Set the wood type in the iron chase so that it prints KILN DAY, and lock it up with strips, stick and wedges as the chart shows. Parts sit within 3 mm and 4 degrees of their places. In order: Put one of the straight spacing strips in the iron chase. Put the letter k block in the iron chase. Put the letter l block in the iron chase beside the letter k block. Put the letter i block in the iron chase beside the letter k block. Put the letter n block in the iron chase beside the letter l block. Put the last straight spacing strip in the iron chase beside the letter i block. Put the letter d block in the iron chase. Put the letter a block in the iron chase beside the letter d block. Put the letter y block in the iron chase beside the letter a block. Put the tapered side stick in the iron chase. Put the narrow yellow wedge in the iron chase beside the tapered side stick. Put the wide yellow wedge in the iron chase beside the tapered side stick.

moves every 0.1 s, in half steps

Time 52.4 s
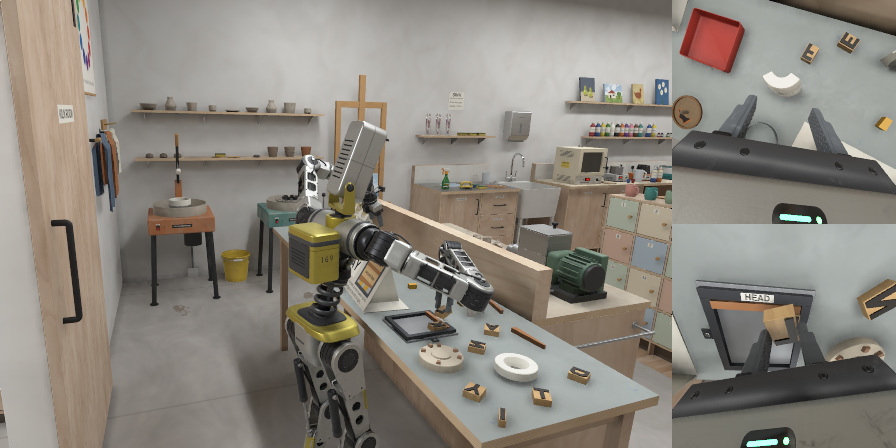C513 R599668637490599491561499421036e607626569 L553626794529586543550525417070e473557746

R455508537492532523500e517488540
R457510538490530522500e516490539
R461514533491526520500e510498537
R469516526492522518500e503512528
R480516515494516515500
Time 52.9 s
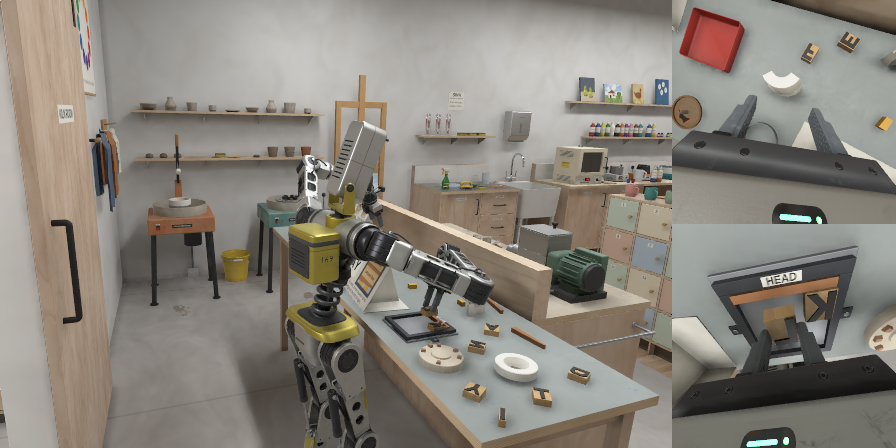C513 R590672645469594487540501408036e610625579 L553626794529586543550525417070e473557746

R488514508496510509500
R495510502498506504500
hold
hold
hold
R502504501
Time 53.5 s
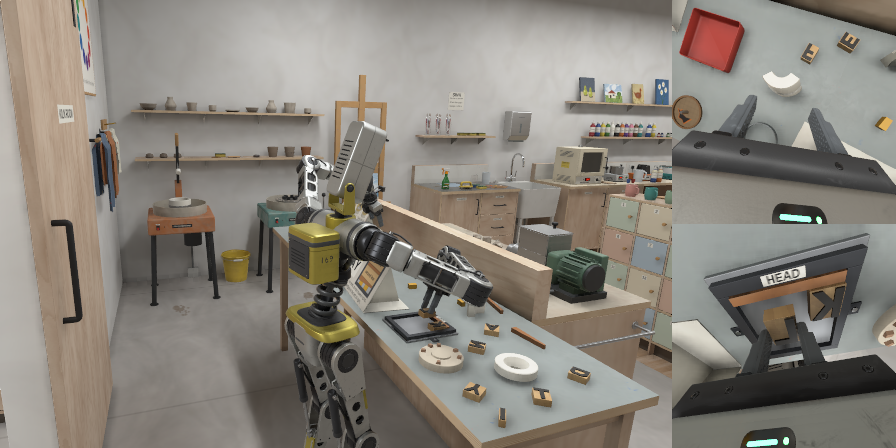C513 R589673645466593487536501407036e610627580 L553626794529586543550525417070e473557746

R504508502
R502516501
R500522500
R500526500
R500524500
